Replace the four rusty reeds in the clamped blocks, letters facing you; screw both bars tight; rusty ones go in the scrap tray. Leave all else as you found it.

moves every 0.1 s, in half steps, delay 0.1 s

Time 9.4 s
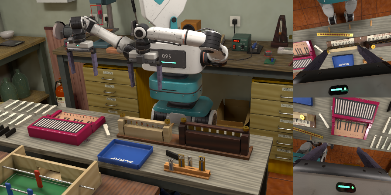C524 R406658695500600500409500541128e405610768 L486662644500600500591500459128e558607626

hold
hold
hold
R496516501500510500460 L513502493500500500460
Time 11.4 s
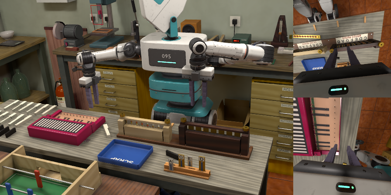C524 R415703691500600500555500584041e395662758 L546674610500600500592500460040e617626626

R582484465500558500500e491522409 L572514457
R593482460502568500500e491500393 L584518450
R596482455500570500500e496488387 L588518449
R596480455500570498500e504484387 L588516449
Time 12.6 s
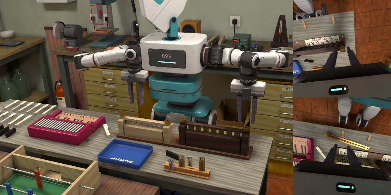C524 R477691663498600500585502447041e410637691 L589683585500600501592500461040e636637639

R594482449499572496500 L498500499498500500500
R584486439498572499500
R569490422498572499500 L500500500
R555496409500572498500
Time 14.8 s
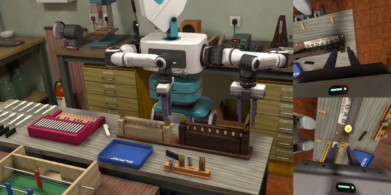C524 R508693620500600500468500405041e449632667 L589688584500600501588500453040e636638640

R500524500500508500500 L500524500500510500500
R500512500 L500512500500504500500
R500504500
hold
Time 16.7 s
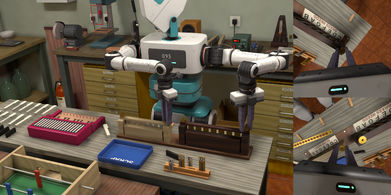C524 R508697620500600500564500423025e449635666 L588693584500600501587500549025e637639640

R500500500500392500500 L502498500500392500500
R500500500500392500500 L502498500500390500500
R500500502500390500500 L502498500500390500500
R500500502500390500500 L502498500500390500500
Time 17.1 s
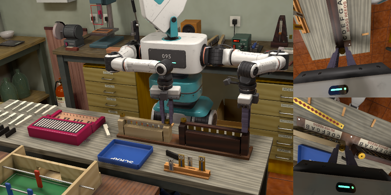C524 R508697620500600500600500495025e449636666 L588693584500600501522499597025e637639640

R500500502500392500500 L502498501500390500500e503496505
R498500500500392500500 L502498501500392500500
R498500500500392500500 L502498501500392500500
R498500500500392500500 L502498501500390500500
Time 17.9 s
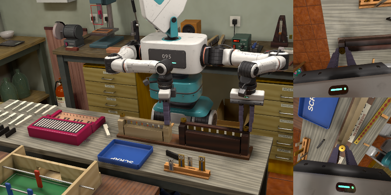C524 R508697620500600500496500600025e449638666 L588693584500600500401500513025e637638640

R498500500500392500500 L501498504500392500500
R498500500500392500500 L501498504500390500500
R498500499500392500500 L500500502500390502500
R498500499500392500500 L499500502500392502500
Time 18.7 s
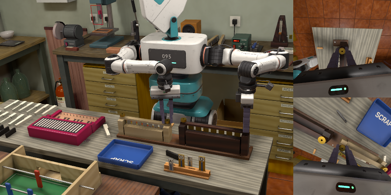C524 R508697620500600500401500487025e449639666 L589693584501600500496500400025e637638640

R500500498500398500512 L498500500500398502513
R500500498500436500500 L498500500500436500500
R500500500500482500500 L498500500500482500500
R500500500500540500500 L498500500500540500500
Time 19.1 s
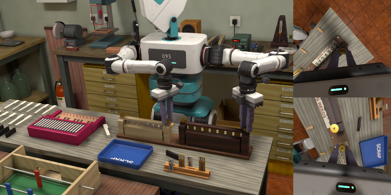C524 R508697620500600500426500433025e449639666 L589693584500600500553500415038e637639640

R500500500500588500500 L500500500500586500500
R500500500500606500500 L502500500500606500500e500494502
R500498500500608500500 L502500500500610500500
R502498500500608500500 L500498500500610500500
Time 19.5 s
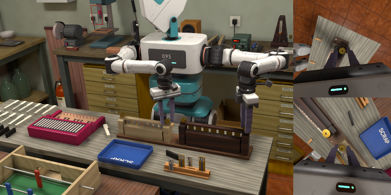C524 R508697620500600500400500491037e449638666 L589693584500600500492500400038e637638640

R502500500500610500500 L500500500500608500500
R500500500500610500500 L500500500500608500500
R500500500500608500500 L500500500500610500500
R500500500500608500500e498506500 L500500500500610500500
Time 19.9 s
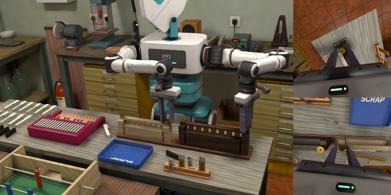C524 R508697620500600500426500568037e449638666 L589692584500600500421500439038e637639640

R500500500500610500500 L500502500500608500500
R500502500500610500500 L500500500500608500500
R500500500500608500500 L500500500500610500500
R500500500500608500500 L500500500500610500500e500494502
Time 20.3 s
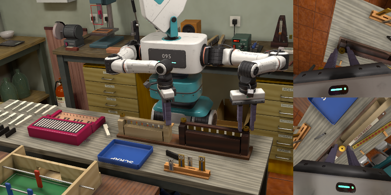C524 R508697620500600500501500600037e449638666 L589693584500600501402500518038e637639640

R500500500500610500500 L500500500500608500500
R500500500500610500500 L500498500500608500500
R500500500500608500500 L500500500500610500500
R500500500500608500500 L500500500500610500500
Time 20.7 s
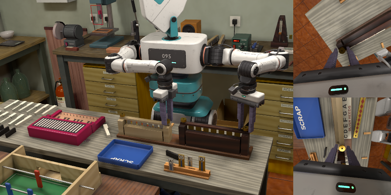C524 R508697620500600500575500567037e449637666 L589692584500600500447500585038e637639640

R500500500500610500500 L500500500500608500500
R500500500500610500500 L500500500500608500500
R500500500500608500500 L500500500500608500500
R500500500500608500500 L502500500500608500500e500496502
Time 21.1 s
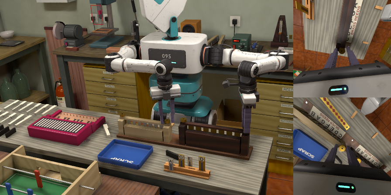C524 R508697620500600500599500489037e449636666 L588692584500600500527500596038e637640640

R500500500500608500500 L502500500500610500500
R500500500500610500500 L500500500500610500500
R500500500500610502500 L498500500500608498500
R500500500500608502500 L500500500500608498500
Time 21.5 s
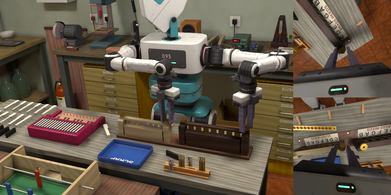C524 R508697620500600500559500419037e449635666 L589693584500600500590500544038e637639640

R500500502500608500463 L500500500500610500462
R500500500500610500500 L500500500500610500500e500494502
R500500500500602500500 L500500500500602500500
R500500500500562500500 L500500500500562500500
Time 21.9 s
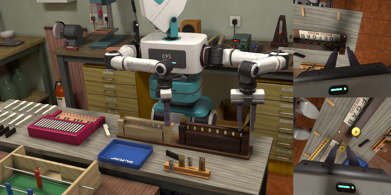C524 R508697620500600500480500402031e449633667 L589692584500600500593500464038e637639640

R500500500500522500500 L500500500500520500500
L500500500
hold
L500500500500500500500
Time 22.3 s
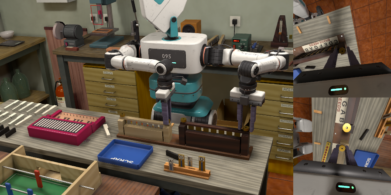C524 R508697620500600500462500407025e449633667 L589693584500600500585500448029e637639640

L500500500
hold
hold
R500500500500454500500 L500500500500454500500
R500498500500406500500 L500500500500408500500
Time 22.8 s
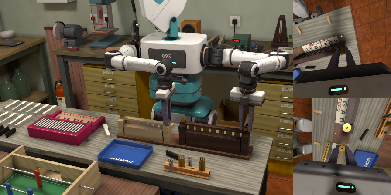C524 R508697620500600500476500403025e449633667 L589693584500600500592500460023e637639640

R500498500500392500500 L500500500500394500500
R500498500500392500500 L500500500500392500500
R500498500500392500500 L500500500500390500500
R500498500500392500500 L500500500500390500500e500494502
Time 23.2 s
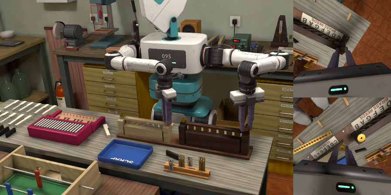C524 R508697620500600500555500417025e449635666 L588693584500600500591500540023e637640640

R500498500500390500500 L500500500500392500500
R500498500500390500500 L502500500500392500500
R500498500500392500500 L502500500500392500500
R500498500500392500500 L502500500500392500500
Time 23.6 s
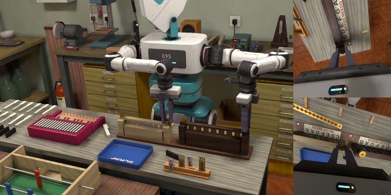C524 R508697620500600500599500485025e449636666 L588692584500600500532499595023e636639640

R500498500500392500500 L502500500498390500500
R500498500500392500500 L502500501498390500500
R498498500500390500500 L502500501498392500500e500494502
R498498500500390500500 L500500502500392500500
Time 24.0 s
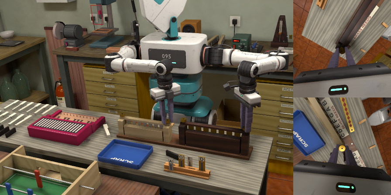C524 R508697620500600500578500563025e449637666 L588692584500600500452500588023e637639640

R498498500500392500500 L500500502500390500500
R498498500500392500500 L500500502500390500500
R498498500500392500500 L500500502500392500500
R498498500500392500500 L500500502498392500500
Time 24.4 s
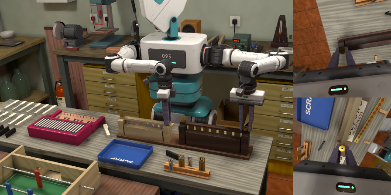C524 R508697620500600500506500600025e449638666 L588692584500600501403500523023e636639640

R498498500500390500500 L500500502498392500500e503496505
R498498500500390500500 L500500502500392500500
R498498500500392500500 L500500502500392500500
R498498500500392500500 L500500502500392500500
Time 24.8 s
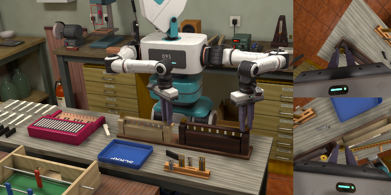C524 R508697620500600500430500571025e449638666 L589692584500600500417500444023e637638640

R500498500500392500500 L500500502500390502500
R500498500500392500500 L500500502500390502500
R500498500500392500500 L500500502500392500500e500494502
R500498500500390500500 L499500502500392500500
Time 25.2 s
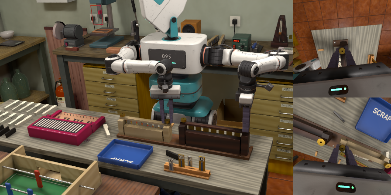C524 R508697620500600500400500497025e449639666 L589692584500600500486500401023e637638640

R500498500500390500500 L498500500500392500500
R500498500500398500513 L500500500500398500514
R500498500500436500500 L500500500498434500500
R500500500500482500500 L500500500498482500500
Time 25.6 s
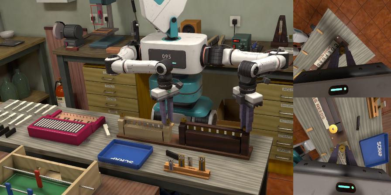C524 R508697620500600500425500434025e449639666 L589692584500600500552500415030e637638640

R500500500500540500500 L500500500500540500500
R500500500500588500500 L500500500500588500500
R500500500500606500500 L500500500500606500500
R500500500500608500500 L500500500500608500500e500492502
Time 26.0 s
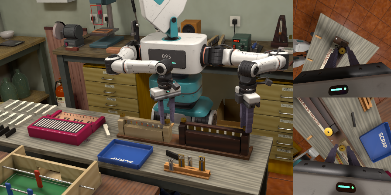C524 R508697620500600500402500480038e449639666 L589692584500600500502500400037e637639640

R500500500500610500500 L500500500500610500500
R500500500500610500500 L498498500500610500500
R500500500500608500500 L500500500500608498500
R500500500500608500500 L500500498500608500500
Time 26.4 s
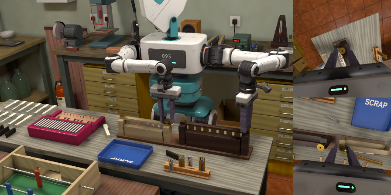C524 R508697620500600500419500559038e449638666 L589692584500600500427500431037e637638640

R500500500500610500500 L500500500500610500500
R500500500500610500500e498506500 L500500500500610500500
R500500500500608500500 L500500500500608500500
R500500500500608500500 L500500500500608500500
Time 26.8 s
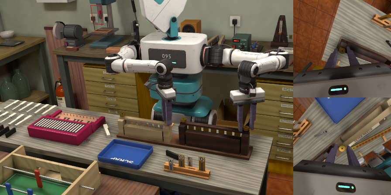C524 R508697620500600500490500599038e449638666 L588692584500600501400500508037e637639640

R500500500500610500500 L500500500500610500500
R500500500500610500500 L500500500500610500500e500496502
R500500500498608500500 L500500500500608500500
R500500500498608500500 L500500500500608500500
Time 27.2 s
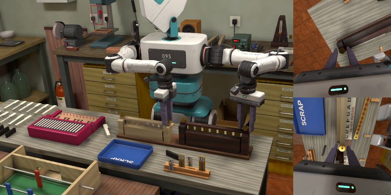C524 R508697620500600500567500574038e449637666 L588692584500600500439500579037e637639640

R500500500500608500500 L500500500500610500500
R500500500500610500500 L500500500500610500500
R500500500500610500500 L500500500500608500500
R500500500500608500500 L502500500500608500500e500494502
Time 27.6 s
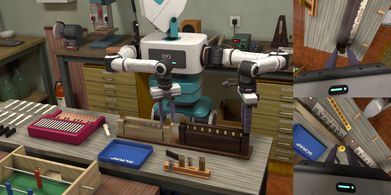C524 R508697620500600500600500500038e449636666 L588692584500600500518500598037e637639640

R500500500500608500500 L502500500500608500500
R500500500500610500500 L500498500500610500500
R500500500500610500500 L500500500500610498500
R500500500500608500500 L500500500500608498500
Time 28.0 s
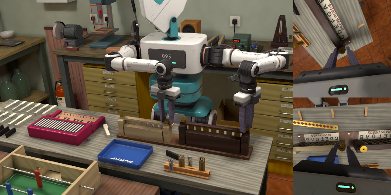C524 R508697620500600500567500426038e449635666 L589692584500600500585500553037e637639640

R500500500500608500500 L498500500500608500500
R500500500500610500462 L500500500500610500462
R500500500500610500500 L502500500500610500500
R500500500500600500500 L500500500500600498500e500494502
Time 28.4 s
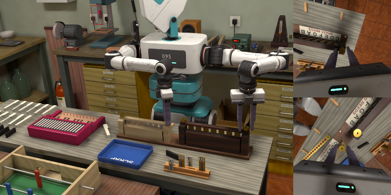C524 R508697620500600500490500400038e449634667 L589692584500600500596500472037e637640640

R500500500500562500500 L500500500500562498500
R500500500500522500500 L500500500500522500500
hold
hold
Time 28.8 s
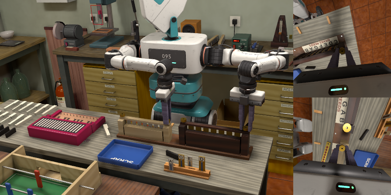C524 R508697620500600500463500407024e449633667 L589692584500600500585500447024e637639640

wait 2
R500500500500454500500 L500500500500454500500
R500500500500408500500 L500500500500408500500
R500500500500392500500 L500500500500392500500
R500500500500392500500 L500500500500392500500
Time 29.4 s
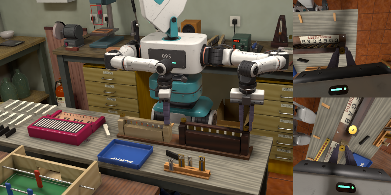C524 R508697620500600500507500400024e449634666 L589692584500600500599500489024e637639640

R500500500500392500500 L500500500500392500500
R500500500500390500500 L500500500500390500500
R500500500500390500500 L500500500500390500500e500494502
R500500500500392500500 L502500500500392500500
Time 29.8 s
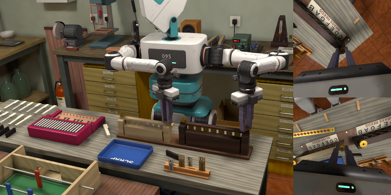C524 R508697620500600500579500438024e449635666 L588692584500600500575499566024e636639640

R500500500500392500500 L502500500498392500500
R500500500500392500500 L502500500498392500500
R500500500500392500500 L502500500500390500500
R500500500500390500500 L502500500500390500500
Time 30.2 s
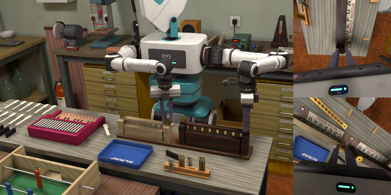C524 R508697620500600500599500516024e449636666 L588692584500600500502500600024e636639640

R498500500500390500500 L502500501498392500500e503494505
R498500500500392500500 L502500501498392500500
R498500500500392500500 L502500501500390500500
R498500500500392500500 L500500502500390500500
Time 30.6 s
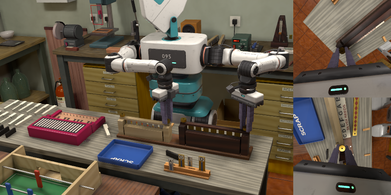C524 R508697620500600500554500584024e449637666 L588692584500600500427500569024e637638640

R498500500500392500500 L500500502500392500500
R498500500500390500500 L500500502500392500500
R498500500500390500500 L500500502500392500500
R498500500500392500500 L500500502500392502500
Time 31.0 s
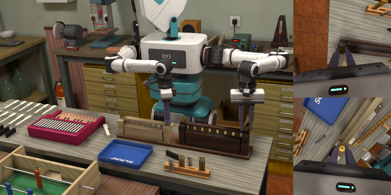C524 R508697620500600500474500597024e449638666 L589692584500600500400500492024e637639640

R500500500500392500500 L500500502500390502500e503494505
R500500500500392500500 L500500502500390500500
R500500500500392500500 L500500502500392500500
R500500500500390500500 L500500502500392500500
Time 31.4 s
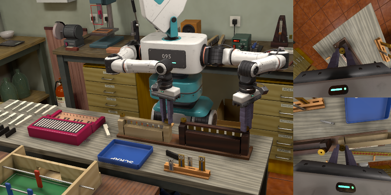C524 R508697620500600500412500547024e449638666 L589692584500600500439500421024e637638640

R500500500500390500500 L500500502500392500500
R500500500500392500500 L499500502500392500500
R500500500500392500500 L500500500500390500500
R500500500500398500514 L500500500498398500514
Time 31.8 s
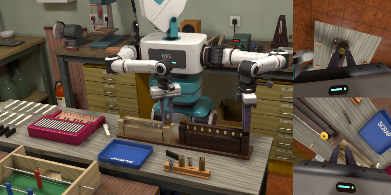C524 R508697620500600500406500466024e449639666 L589692584500600501517501401024e637639640

R500500500500434500500 L500500500498436500500e503494505
R500500500500482500500 L500500500500482500500
R500500500500540500500 L498500500500540500500
R500500500500588500500 L500500500500586500500
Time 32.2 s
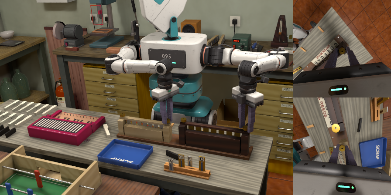C524 R508697620500600500423500437032e449639666 L589692584500600500548500412038e637638640

R500498500500606500500 L500500500500606500500
R500498500500608500500 L500500500500610500500
R500500500500610500500 L500500500500610500500
R500500500500610500500 L500500500500608500500
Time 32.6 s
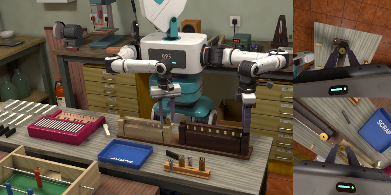C524 R508697620500600500401500511038e449638666 L589692584500600500471500404038e637639640

R500500500500610500500e500504500 L500500500500608500500e500498500
R500500500500608500500 L500500500500610500500
R500500500500608500500 L500500500500610500500
R500500500500610500500 L500500500500608500500
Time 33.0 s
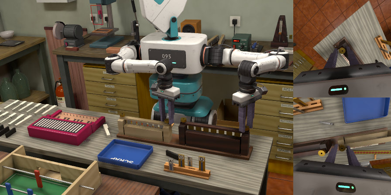C524 R508697620500600500441500581038e449638666 L589692584500600501410500457038e637639640

R500500500500610500500 L500500500500608500500
R500500500500608500500 L500500500500610500500e500494502
R500500500500608500500 L500500500500610500500
R500500500500610500500 L500498498498608500500
